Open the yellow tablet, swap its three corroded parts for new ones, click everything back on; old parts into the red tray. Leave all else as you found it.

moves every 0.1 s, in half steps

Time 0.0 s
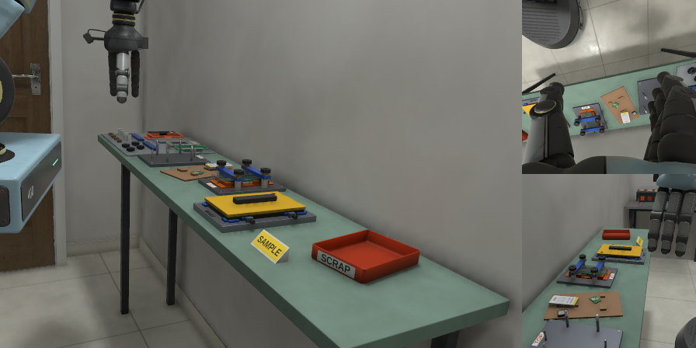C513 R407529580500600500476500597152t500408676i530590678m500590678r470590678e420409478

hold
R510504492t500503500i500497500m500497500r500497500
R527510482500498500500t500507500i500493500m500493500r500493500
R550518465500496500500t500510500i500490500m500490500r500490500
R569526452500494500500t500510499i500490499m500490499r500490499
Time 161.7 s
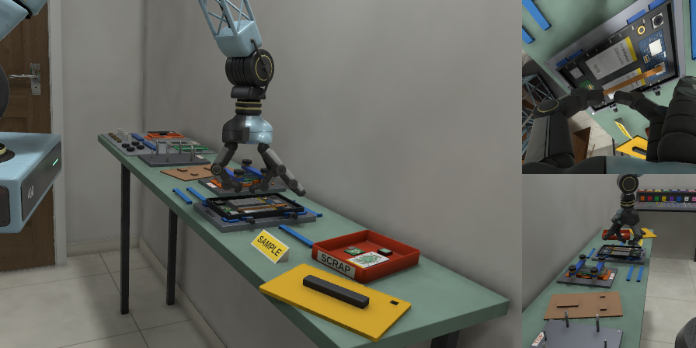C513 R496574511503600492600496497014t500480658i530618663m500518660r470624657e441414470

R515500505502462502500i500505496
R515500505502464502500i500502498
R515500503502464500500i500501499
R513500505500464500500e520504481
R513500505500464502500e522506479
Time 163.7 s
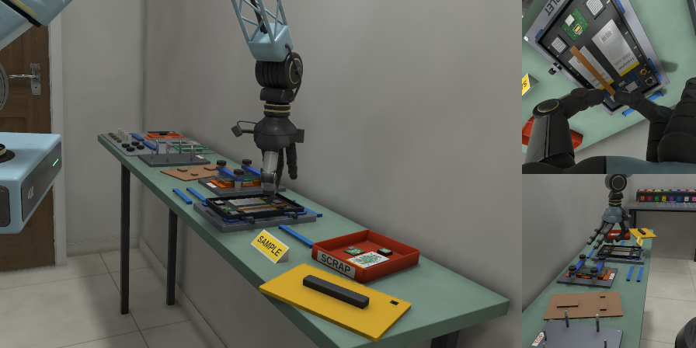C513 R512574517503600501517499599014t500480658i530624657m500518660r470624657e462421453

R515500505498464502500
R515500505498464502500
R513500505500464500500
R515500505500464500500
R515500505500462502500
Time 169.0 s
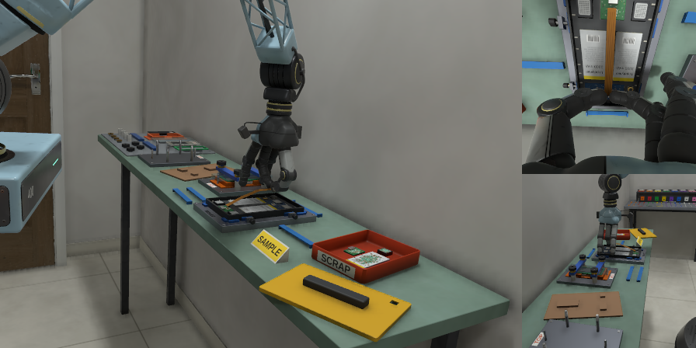C513 R512574523500600499451500587002t500485658i530595676m500511660r470596676e472428449

R507538505
R505530503
R502514500
hold
R500500498
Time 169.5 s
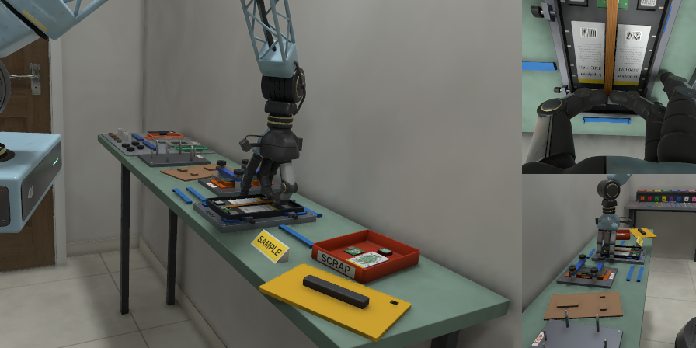C513 R513581524500600500451500587002t500485658i530595676m500511660r470596676e475432452

hold
hold
hold
R500504500
R500508500t500505497m500493496r500499500
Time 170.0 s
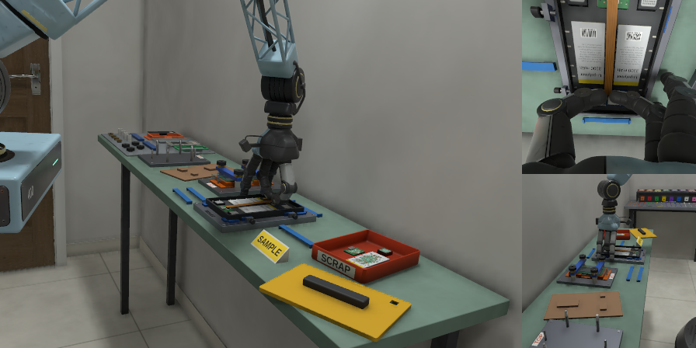C513 R513582524500600500451500587002t500485658i530595676m500511660r470596676e475432452

Rt500502499m500497499
R500502500t500499500m500501500r500501500
Rr500501500
Rt500498500
Rt500498500i500505497m500503500r500505497
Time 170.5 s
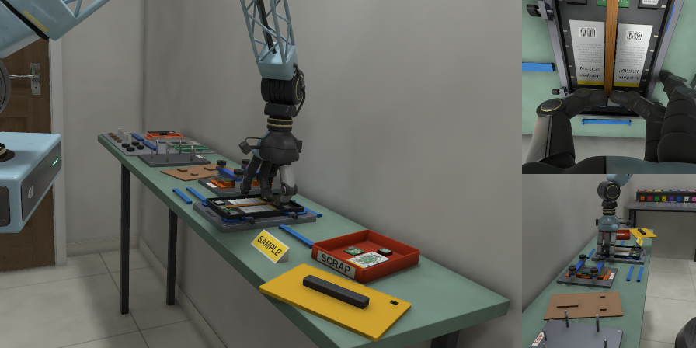C513 R513583524500600500451500587004t500484658i530595676m500511660r470596676e475432452

Rt500495500i500516492m500507500r500516491
Rt500496500i500517491m500506500r500517490
Rt500498500i500519488r500516489
Ri500514489r500514490
Ri500511491r500511492
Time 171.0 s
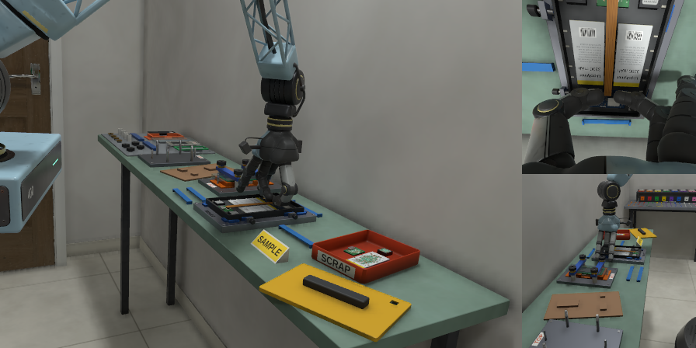C513 R513583524500600500451500587014t500480658i530618663m500518660r470618663e475432452

hold
Rr500502498
Rr500502498
Ri500501499
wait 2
R495490497t500504500m500496500
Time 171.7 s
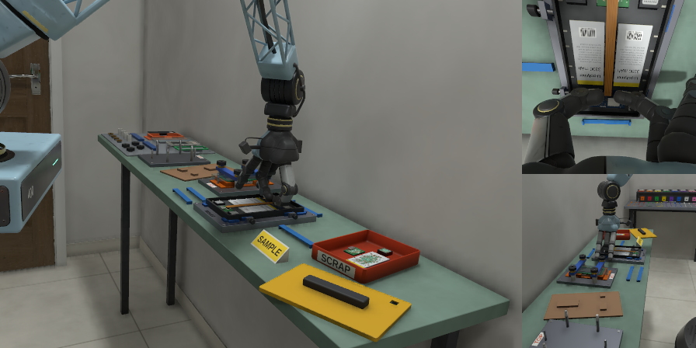C513 R513583524500600500451500587014t500480658i530624657m500518660r470622659e475432452

R486482491t500505500m500495500
R465484479t500505500m500495500r500502498
R448494468t500504500m500495500
R446500469t500504500m500495500
R455504473t500504500m500495500r500503497
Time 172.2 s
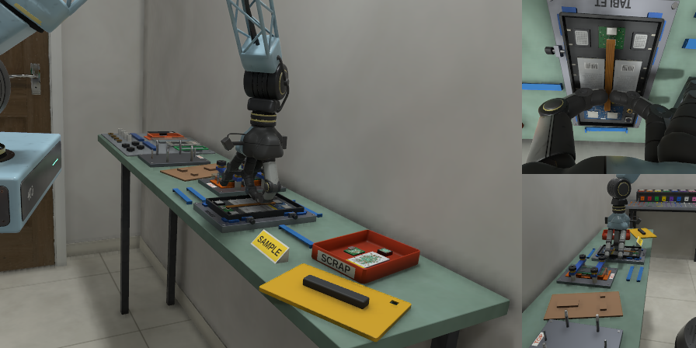C513 R504580519500600500451500587001t500486658i530625657m500511660r470621660e469426450

R472512484t500504500m500496500
R488518492t500500499m500498499
R498522498t500502498i500497503m500496497r500501499
R500524500t500503498i500494505m500494497r500499500
R500522500t500505498i500493506m500490496r500497502
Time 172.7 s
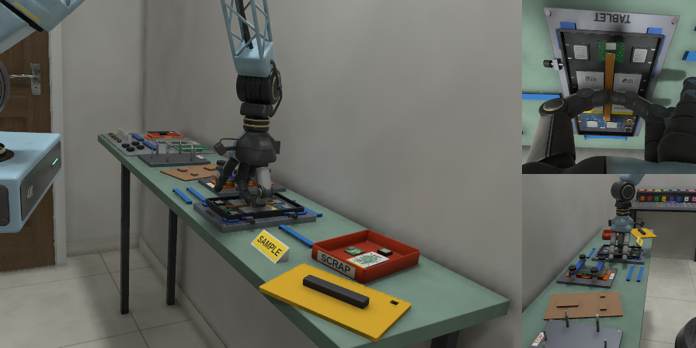C513 R500583516500600500451500587000t500488656i530621660m500508658r470618663e468425450

Rt500507498i500492506m500488495r500495504
Ri500492506m500488496r500496503
Ri500492506r500497502
Rt500506499i500492505r500497502
Ri500492505
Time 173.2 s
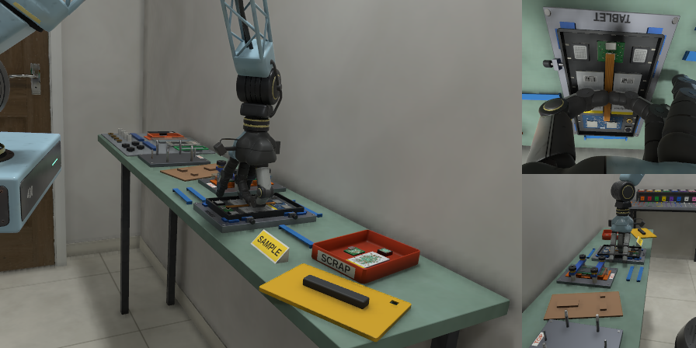C513 R500583516500600500451500587000t500489655i530608669m500508657r470607671e468425450

R500516500i500493504r500503498
R500504500t500503500i500501499m500493498r500505496
R498492498t500499503i500519486m500501503r500518486
R486486491t500502502m500499502
R469482480t500501500i500513490m500498499
